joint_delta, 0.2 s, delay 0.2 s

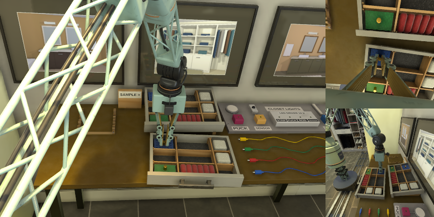R joints 27 54 91 0 35 -23, 794 -388 818, -1 0 -100, -7 -100 0, 11. Torso joints 149. Camera -110 -226 1633, 80 -13 -58, -10 -99 7

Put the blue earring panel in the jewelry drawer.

R500500500500500500521
